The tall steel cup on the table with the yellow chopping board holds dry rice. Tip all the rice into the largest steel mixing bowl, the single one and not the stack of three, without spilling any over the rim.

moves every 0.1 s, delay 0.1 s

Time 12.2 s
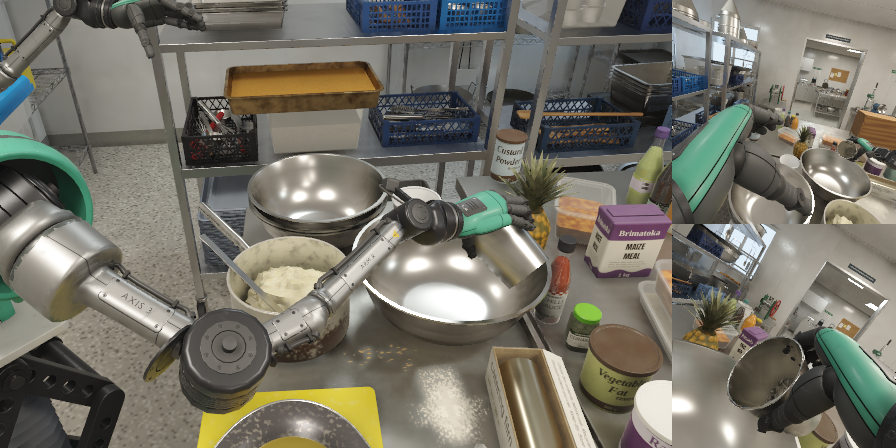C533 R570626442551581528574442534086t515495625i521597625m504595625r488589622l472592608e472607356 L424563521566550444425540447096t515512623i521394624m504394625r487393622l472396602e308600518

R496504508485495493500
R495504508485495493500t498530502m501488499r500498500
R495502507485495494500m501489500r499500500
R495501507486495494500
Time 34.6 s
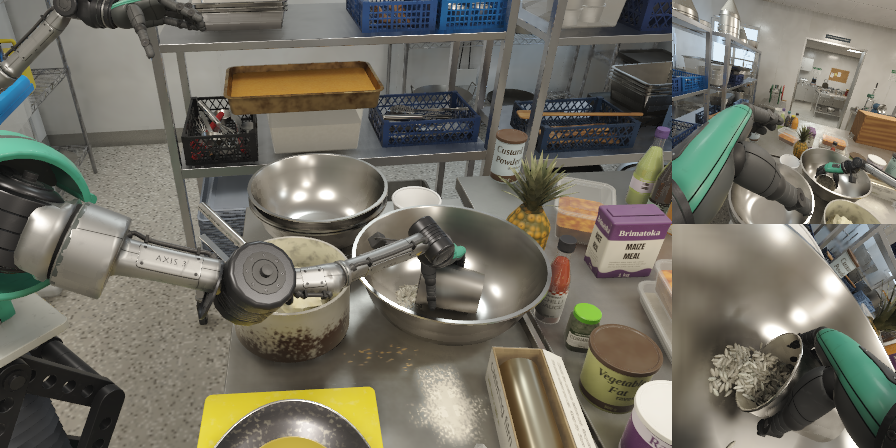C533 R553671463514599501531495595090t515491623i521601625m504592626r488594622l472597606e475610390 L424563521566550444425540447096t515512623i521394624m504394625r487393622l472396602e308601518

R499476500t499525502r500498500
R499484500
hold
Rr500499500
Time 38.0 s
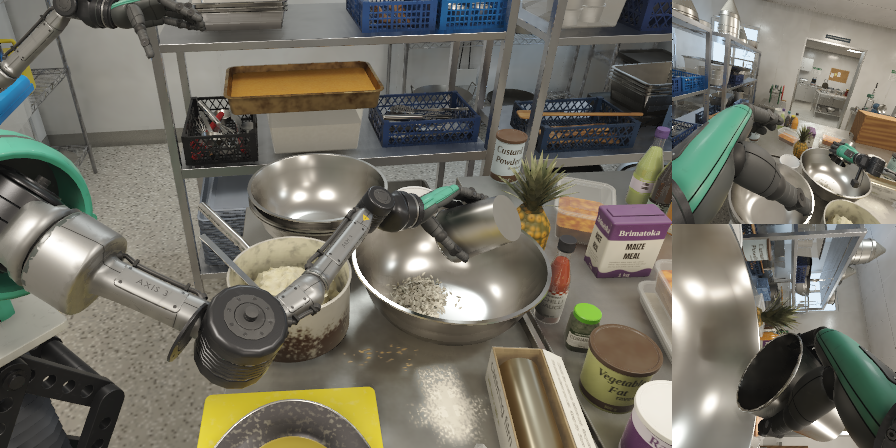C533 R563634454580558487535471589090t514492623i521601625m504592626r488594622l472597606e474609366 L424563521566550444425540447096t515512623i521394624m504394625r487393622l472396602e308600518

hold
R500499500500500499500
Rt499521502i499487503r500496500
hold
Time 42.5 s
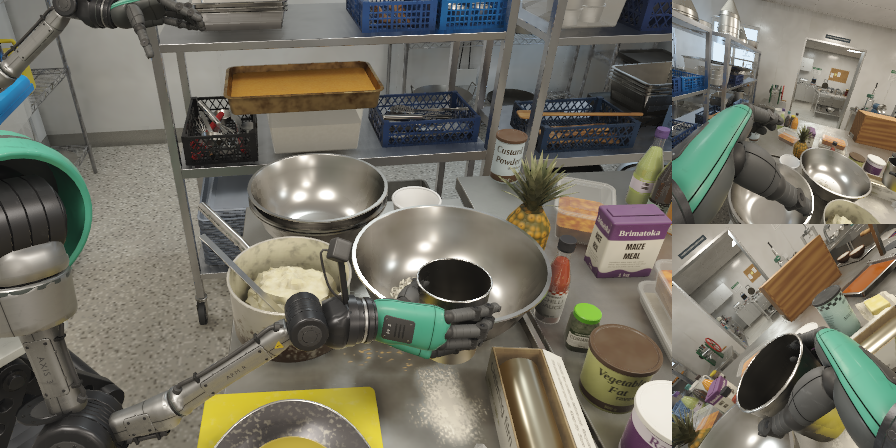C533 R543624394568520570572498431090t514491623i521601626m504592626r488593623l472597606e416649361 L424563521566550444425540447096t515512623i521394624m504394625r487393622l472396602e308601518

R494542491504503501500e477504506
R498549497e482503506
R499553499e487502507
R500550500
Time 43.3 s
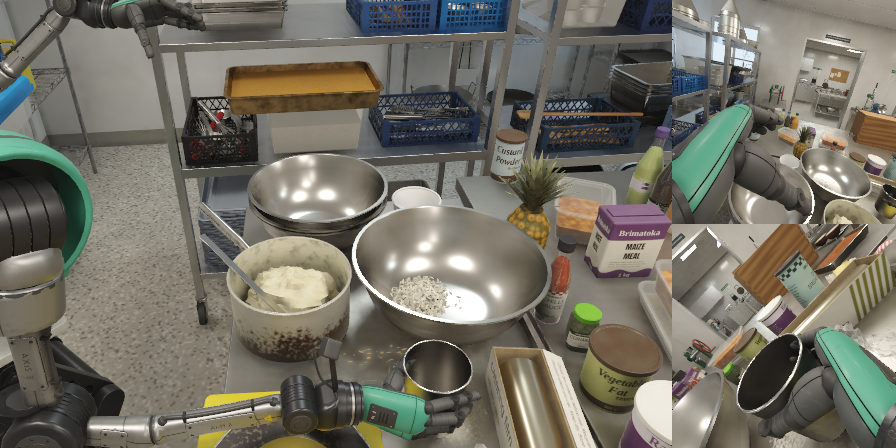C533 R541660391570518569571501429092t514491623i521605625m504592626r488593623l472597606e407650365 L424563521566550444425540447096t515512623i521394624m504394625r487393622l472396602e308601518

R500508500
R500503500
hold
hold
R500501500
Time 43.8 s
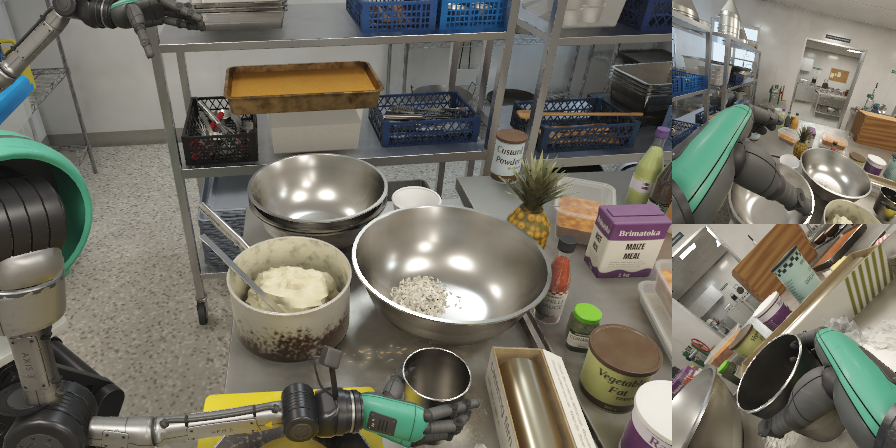C533 R541662391570519569570501429093t514491623i522605624m504592626r488594623l472597606e407650366 L424563521566550444425540447096t515512623i521394624m504394625r487393622l472396602e308601518

hold
Rt500511502i500493502m500496500r500499500
Rt499500500i499500500m500500501r500500501
Rt500499500i500501500m500501500r500501500l500501500
Rt500499500i500501500m500502500r500502500l500502499
Rt500499500i500501499m500502499r500503500
Rt500499500i500501499m500503500r500503500l500504498
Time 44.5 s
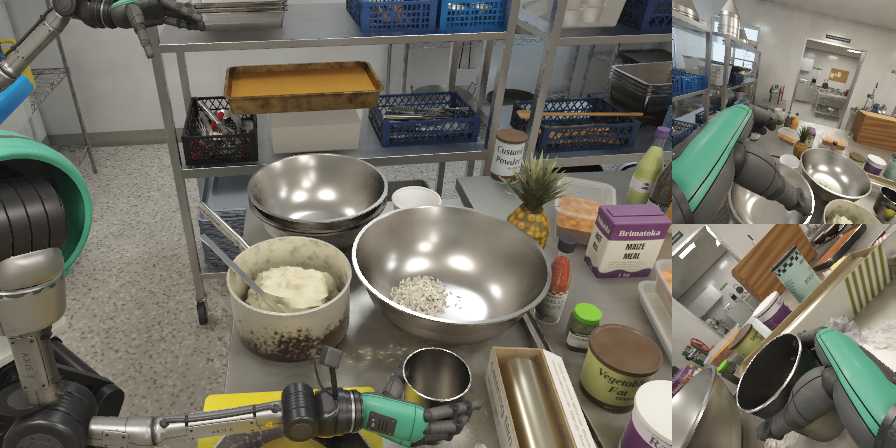C533 R541662391570519569570501429096t514487622i522607624m504594626r488596623l472597606e407650366 L424563521566550444425540447096t515512623i521394624m504394625r487393622l472396602e308601518

Rt500495498i500510494m500512499r500510499l500508496
Rt501490495i499512492m500517496r500514496l500511493
Rt501490495i499510493m500515495
Rt501496497i500504497m500510495r500509495
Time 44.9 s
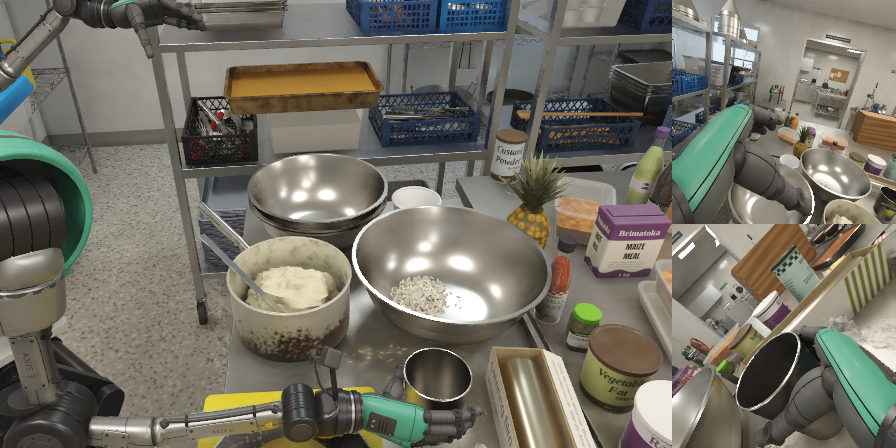C533 R541663391570519569570501429096t515478618i521618616m504611623r487609620l473605602e407650366 L424563521566550444425540447096t515512623i521394624m504394625r487393622l472396602e308601518

Rt502500499i500499501r500506496l500504497
Ri500497503
Rt501501500i500496503r500502499
hold
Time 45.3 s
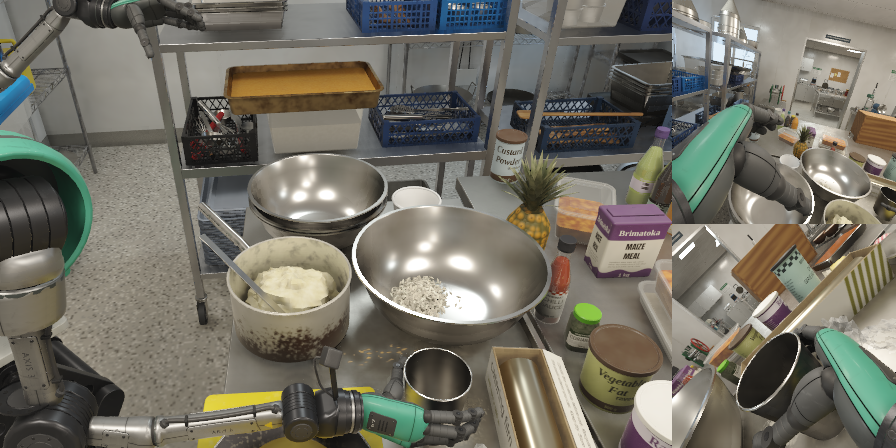C533 R541662391570519569570501429096t517479617i521617618m504615620r487615616l474606601e407650366 L424563521566550444425540447096t515512623i521394624m504394625r487393622l472396602e308601518

R499498499i500498501
R497496497
R494492494t499500500
R490487491
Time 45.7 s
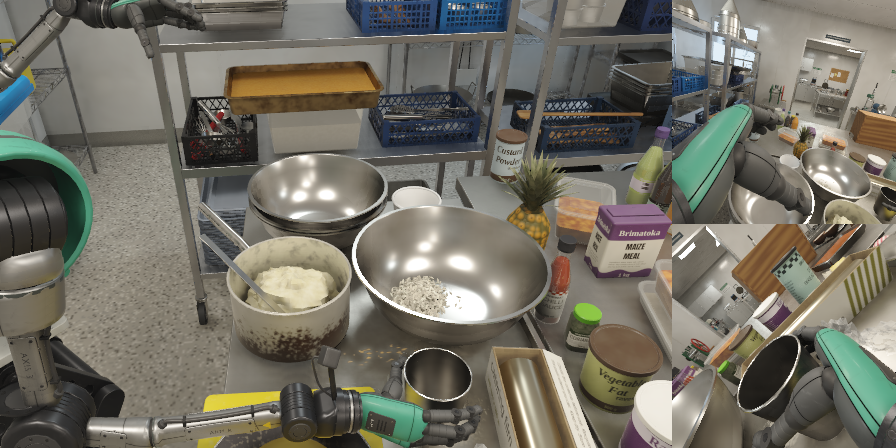C533 R540661390570519569570501429096t516479618i521615619m504615620r487616616l474606601e406650364 L424563521566550444425540447096t515512623i521394624m504394625r487393622l472396602e308601518

R487481488
R485475486t499500500
R484468485
R484462483
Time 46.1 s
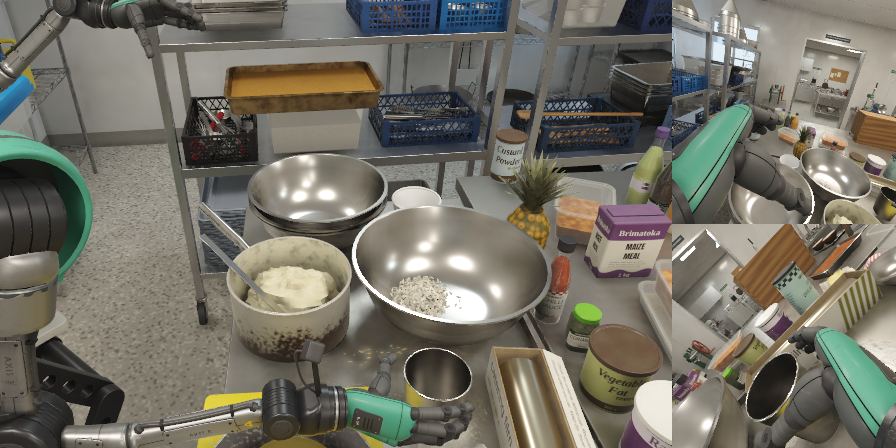C533 R534650384570519569570501429096t515480618i521615619m504615620r487616616l474606601e400648358 L424563521566550444425540447096t515512623i521394624m504394625r487393622l472396602e308601518

R484460484t500499500e488487473
R484460485l499504498e490486473
R487467487e492489480
R491478491l499504497e495492487
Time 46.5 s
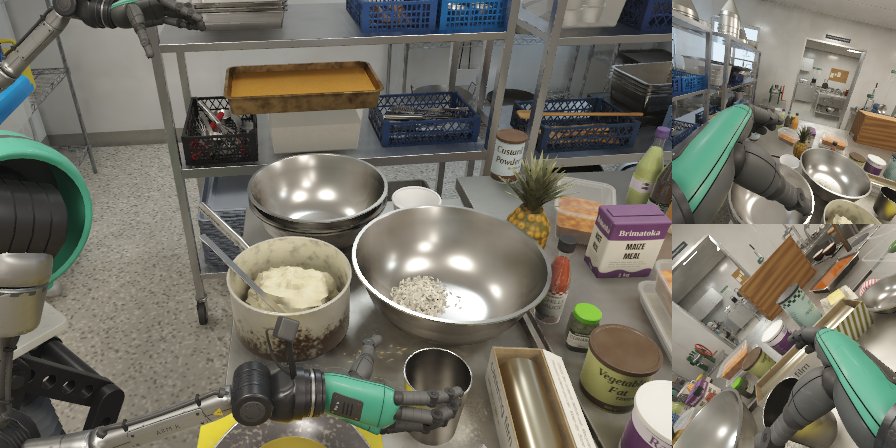C533 R527634377570519569570501429096t515479618i521615619m504615620r487616616l473609599e395643348 L424563521566550444425540447096t515512623i521394624m504394625r487393622l472396602e308601518

R496487495l499504497e497495493
Re499498497
R500499500
hold
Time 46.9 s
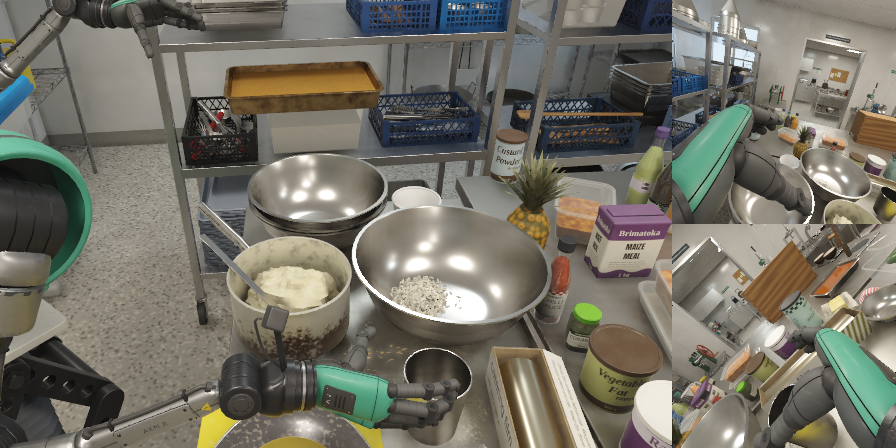C533 R526630376570519569570501429096t515479618i521615619m504615620r487616616l472613596e394641346 L424563521566550444425540447096t515512623i521394624m504394625r487393622l472396602e308601518

hold
hold
hold
hold
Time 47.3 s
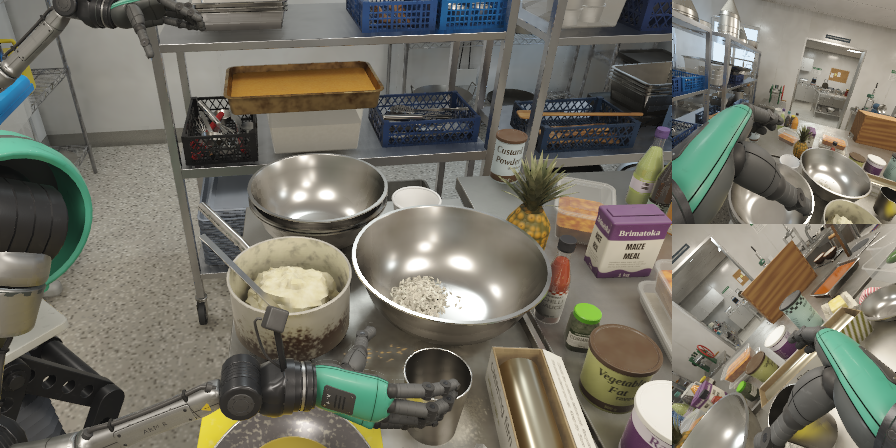C533 R526630376570518569570501429096t515479618i521615619m504615620r487616616l472613596e394641346 L424563521566550444425540447096t515512623i521394624m504394625r487393622l472396602e308600518

hold
hold
hold
hold
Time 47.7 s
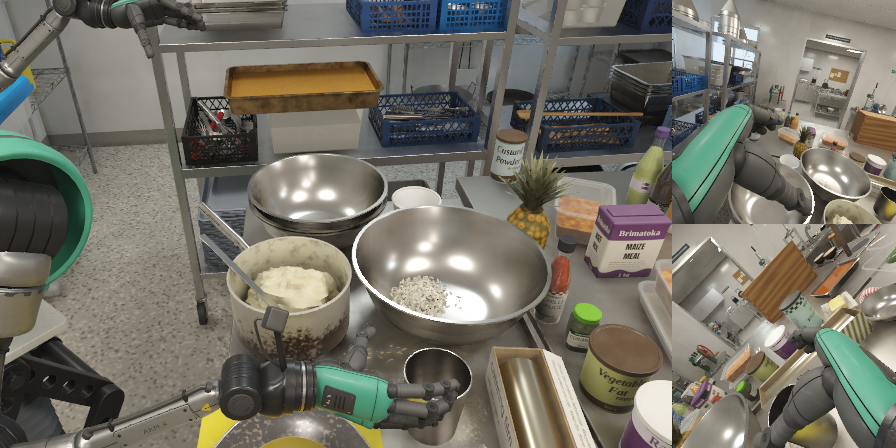C533 R526630376570518569570501429096t515479618i521615619m504615620r487616616l472613596e394641346 L424563521566550444425540447096t515512623i521394624m504394625r487393622l472396602e308600518

done
